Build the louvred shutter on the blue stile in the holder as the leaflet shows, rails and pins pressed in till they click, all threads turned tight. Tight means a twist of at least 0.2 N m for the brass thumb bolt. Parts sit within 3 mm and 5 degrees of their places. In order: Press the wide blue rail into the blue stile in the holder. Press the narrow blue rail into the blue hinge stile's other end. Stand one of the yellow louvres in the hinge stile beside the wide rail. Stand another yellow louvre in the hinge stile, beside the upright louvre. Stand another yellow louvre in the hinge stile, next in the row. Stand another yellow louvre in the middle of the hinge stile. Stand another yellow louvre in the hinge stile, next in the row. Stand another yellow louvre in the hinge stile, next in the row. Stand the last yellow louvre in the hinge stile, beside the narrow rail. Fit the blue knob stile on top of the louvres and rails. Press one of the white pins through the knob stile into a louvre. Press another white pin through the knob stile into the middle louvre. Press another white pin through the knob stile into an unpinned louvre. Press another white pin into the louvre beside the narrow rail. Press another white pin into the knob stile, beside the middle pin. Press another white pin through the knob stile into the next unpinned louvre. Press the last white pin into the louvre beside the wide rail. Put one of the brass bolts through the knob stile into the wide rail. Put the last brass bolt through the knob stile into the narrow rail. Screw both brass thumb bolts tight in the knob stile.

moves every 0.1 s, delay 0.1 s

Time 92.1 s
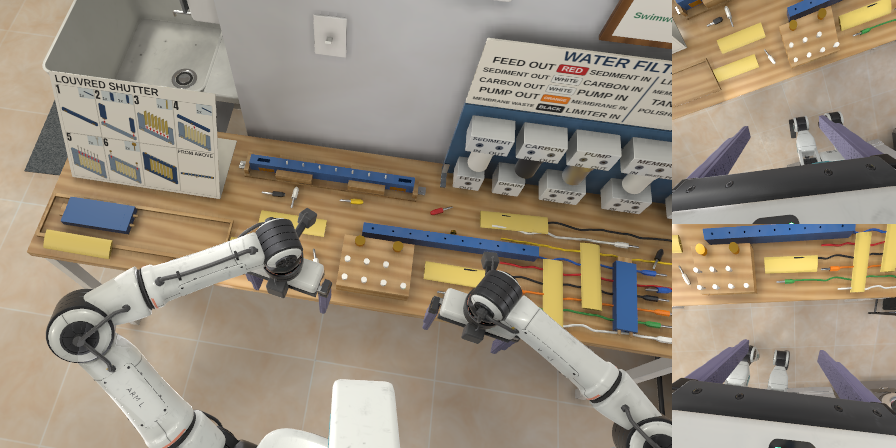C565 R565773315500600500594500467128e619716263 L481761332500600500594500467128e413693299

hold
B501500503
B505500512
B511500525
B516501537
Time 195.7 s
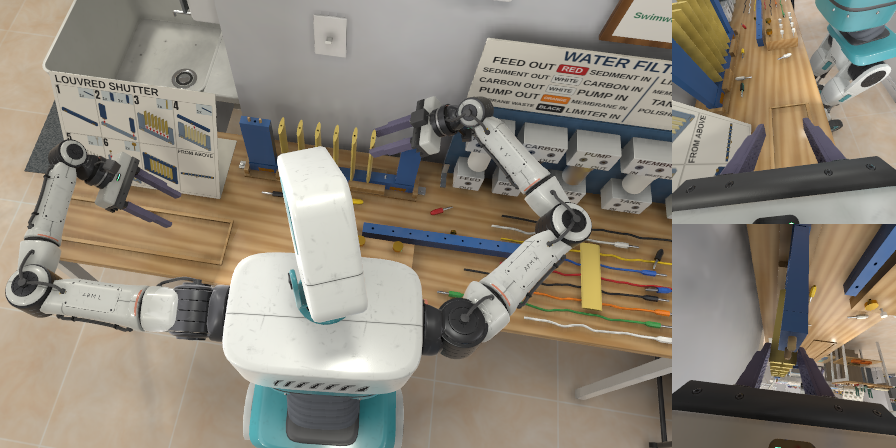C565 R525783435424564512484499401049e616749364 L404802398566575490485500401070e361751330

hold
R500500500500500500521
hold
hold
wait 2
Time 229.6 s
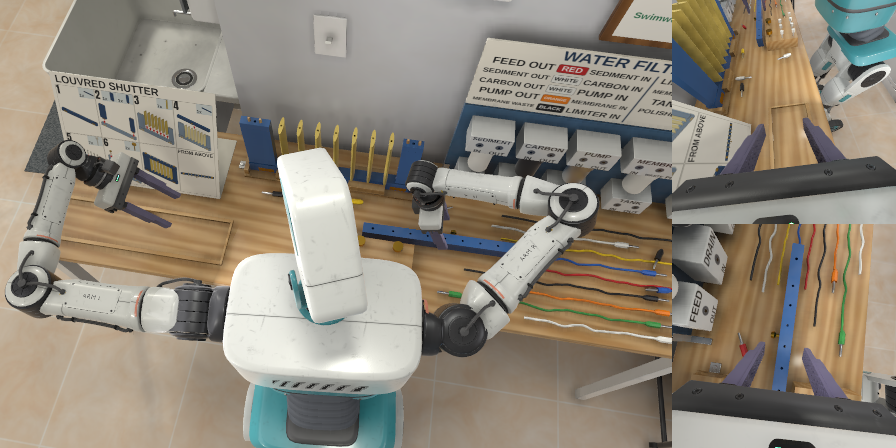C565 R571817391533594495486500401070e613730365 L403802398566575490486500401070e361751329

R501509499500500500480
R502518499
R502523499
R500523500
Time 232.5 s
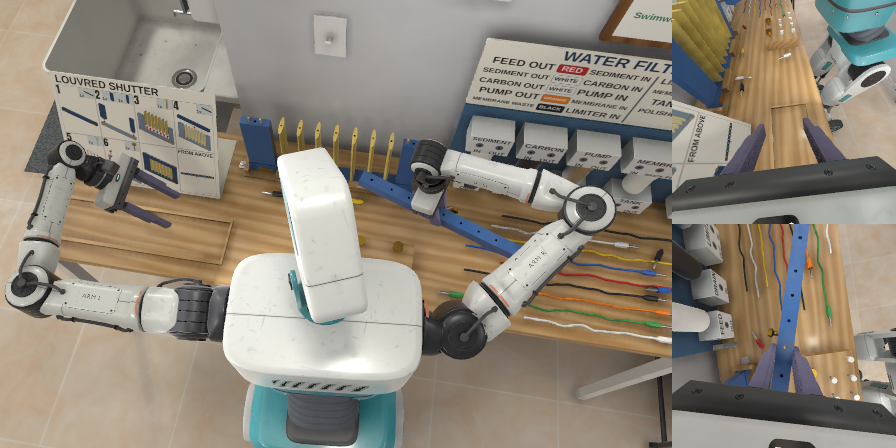C565 R562789393521598502449513415028e615719358 L403802398566575490486500401070e361751329

R478448506508525508500
R477449506508527509500
R476451508507529510500
R474454509506530510500
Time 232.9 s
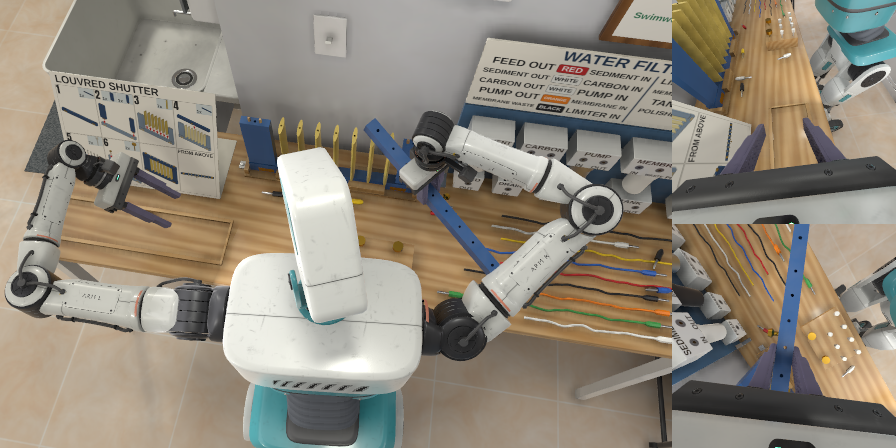C565 R552767396509599507417512445028e611709356 L403802398566575490486500401070e361751329

R474457510505531511500e485478497
R474463510503532511500e485479497
R474468511502532511500
R474475512501532511500
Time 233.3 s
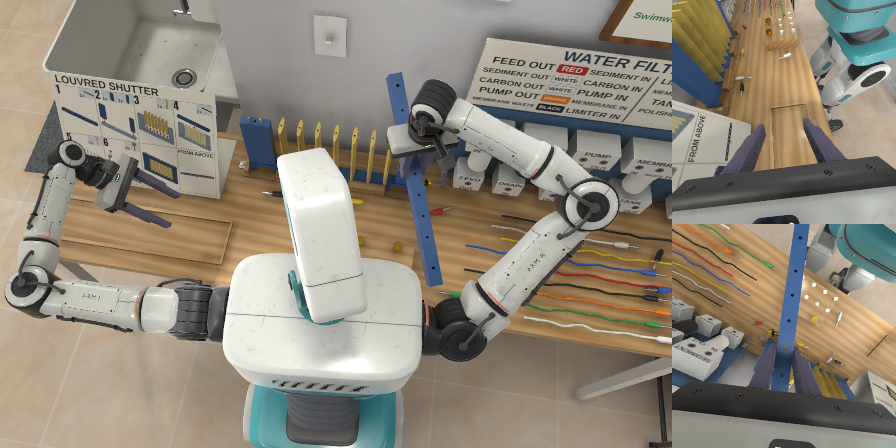C565 R540750400497599510400498491028e605701355 L403802398566575490486500401070e361750329

R475480513499532510500
R475485514498532510500
R475489514497532510500
R476495515496532510500
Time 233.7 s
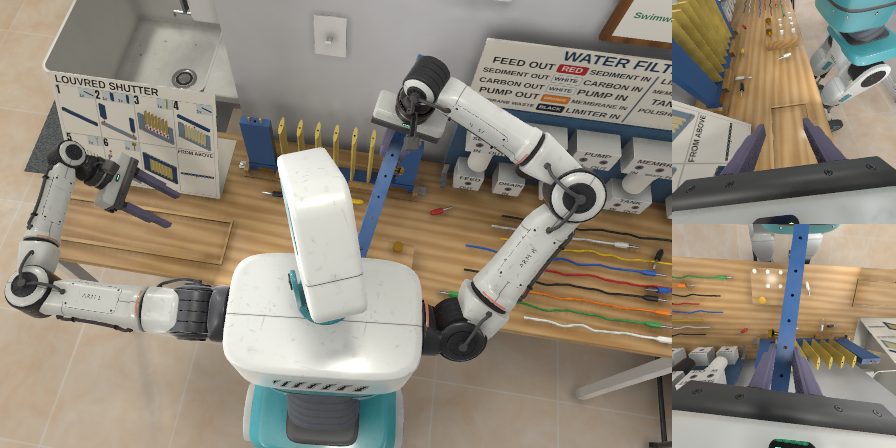C565 R529744405487599511409484539028e598696357 L403802398566575490486500401070e361750329

R476500516494532510500e486494505
R476506516493532510500
R477510517493531509500
R477515518492531508500
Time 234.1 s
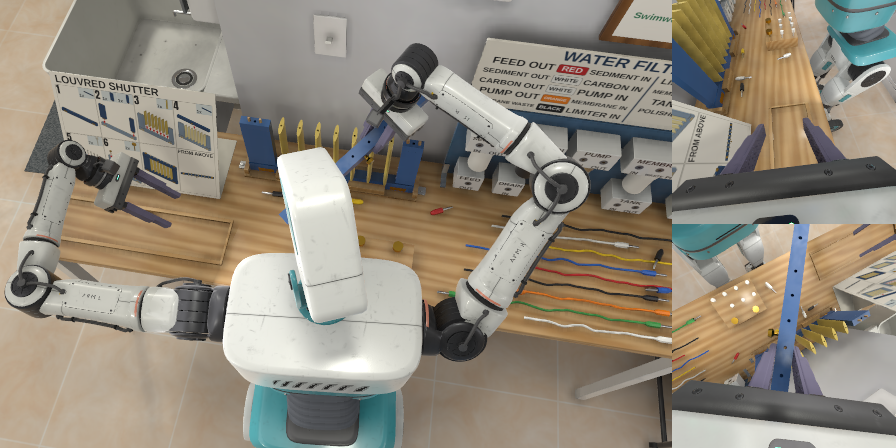C565 R518746412478597509442479578028e591695360 L403802398566575490486500401070e361750329

R477519519491531508500
R477524520490531508500
R478528520489531508500
R480531522489529507500
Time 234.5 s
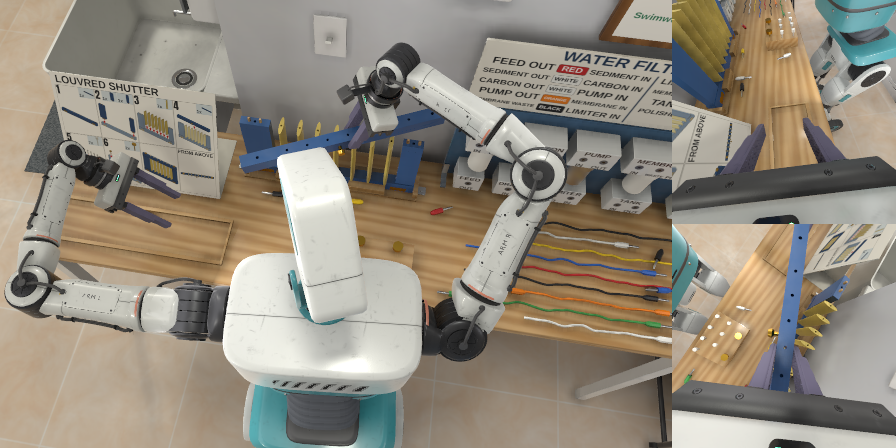C565 R508756421471595507487489599028e584697367 L403802398566575490486500401070e361750329

R483531524490525506500
R490525528494517504500
R498517530497509502500
R502510527499504501500
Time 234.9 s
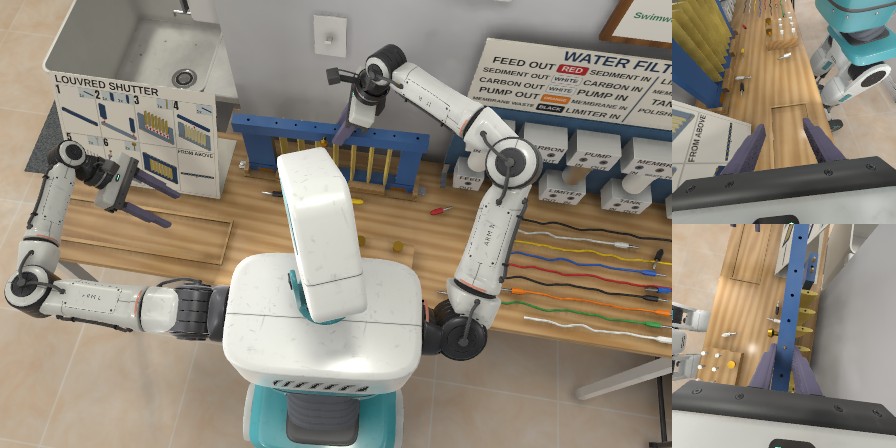C565 R503767433467594505515500599028e577704374 L403802398566575490486500401070e361750329

R503506522
R502502513
hold
hold
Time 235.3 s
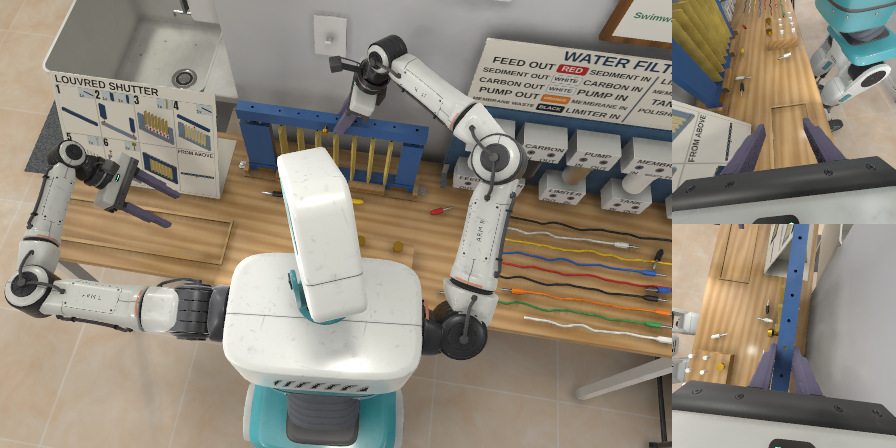C565 R504769439466594505516500599028e574707377 L403802398566575490486500401070e361750329

hold
R501499500
hold
hold
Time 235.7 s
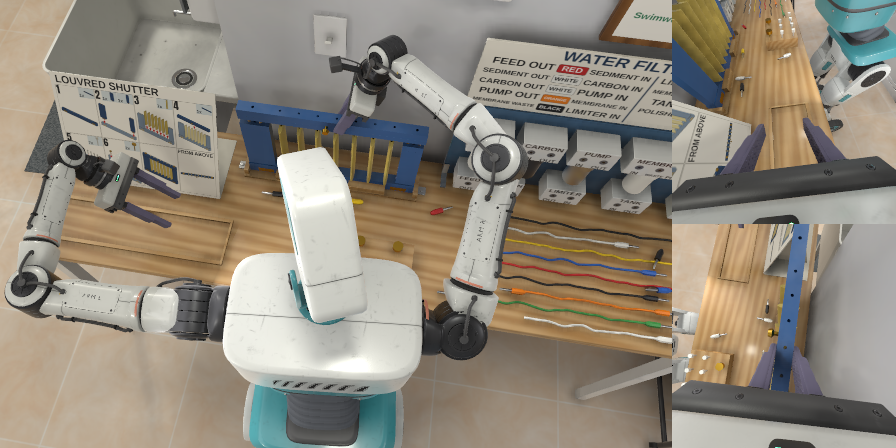C565 R504769439467594505516500599028e575707377 L403802398566575490486500401070e361750329

hold
R499500499
R498500499
R498502499
R499503499
R500504500
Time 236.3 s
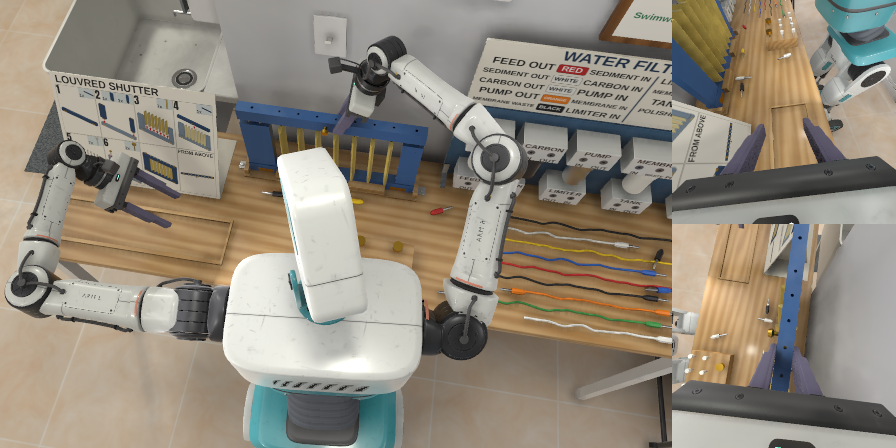C565 R504770439467594505516500599028e575707377 L403802398566575490486500401070e361750329

R500504500
R500505500
R500505500
R500505500
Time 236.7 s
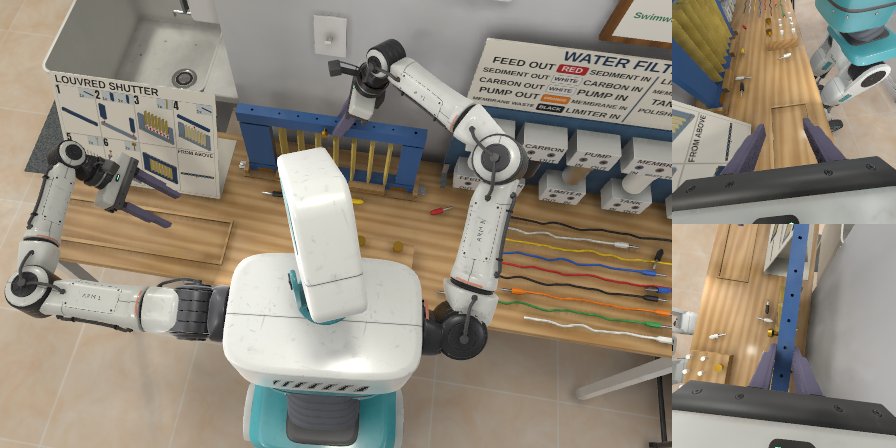C565 R504772439466594505516500599028e575708378 L403802398566575490486500401070e361750329

R500504500
R500503500
hold
hold
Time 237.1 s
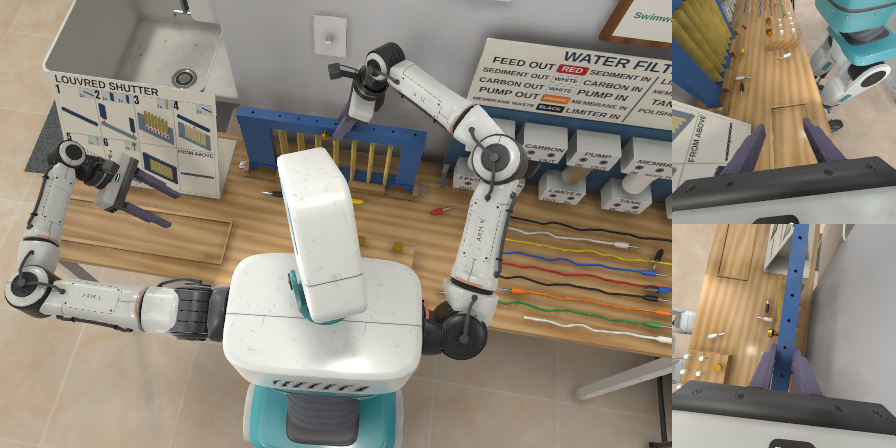C565 R504774439466594505516500599028e575708378 L403802398566575490486500401070e361750329

R500500500500500500522
hold
hold
hold
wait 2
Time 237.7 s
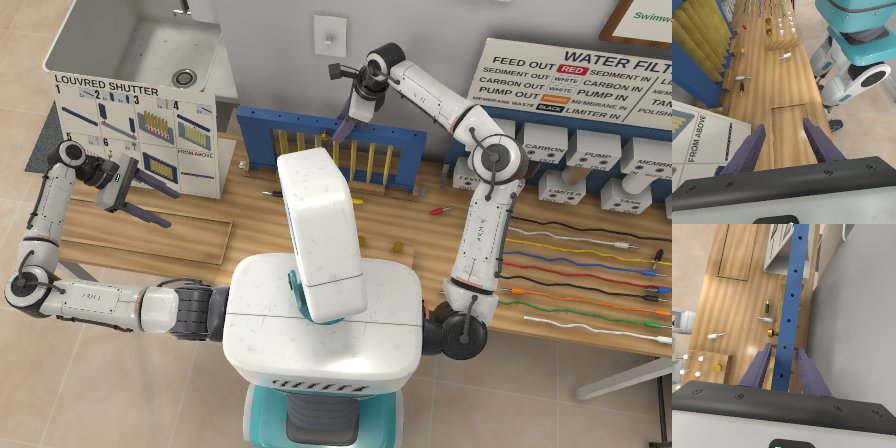C565 R504774439466594505516500599050e575708378 L403802398566575490486500401070e361750329

hold
hold
R505487498
R509475496500499500500
R512471491500496499500
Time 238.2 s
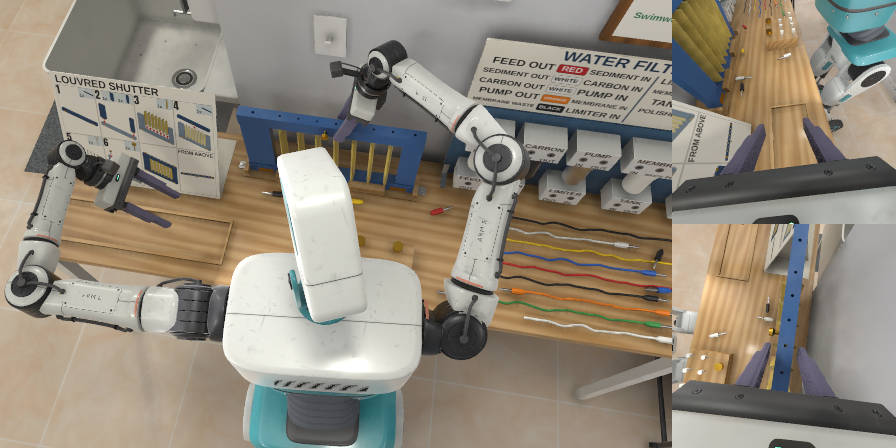C565 R506769438466594505515500599050e576706376 L403802398566575490486500401070e361750329

R513476483500492498500e508486488
R515481472501485497500
R518485461502479496500
R520491454501475495500
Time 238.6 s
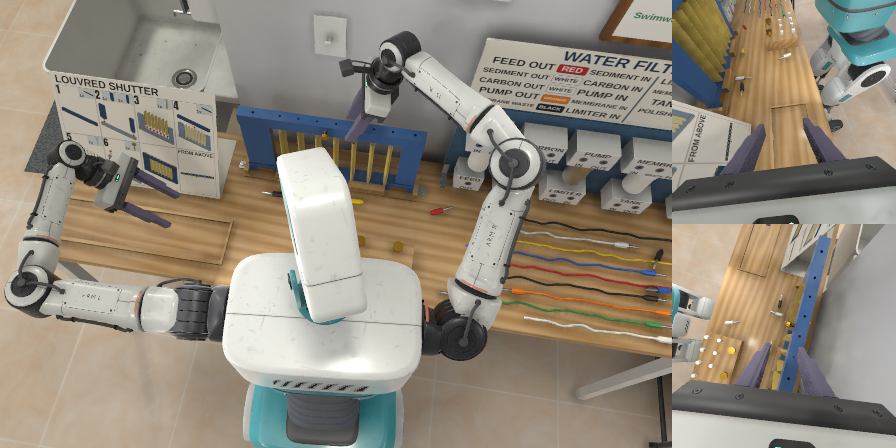C565 R512760426470595501494498600050e583701370 L403802398566575490486500401070e361750329

R520498451501474495500
R520506450500473496500
R521511450499473497500
R521518452499474497500
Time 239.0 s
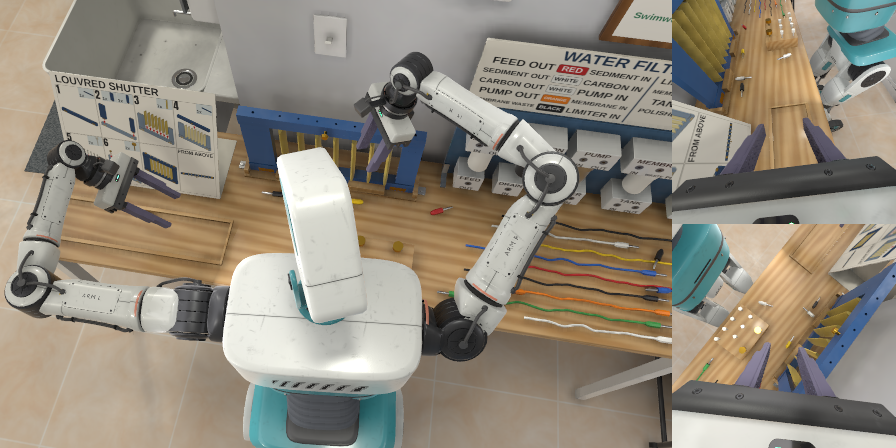C565 R522761405477597491456497590050e595701363 L403802398566575490486500401070e361750329

R519523455499475498500
R517528456498476499500
R517531458498477499500
R516533461497478499500e517513494
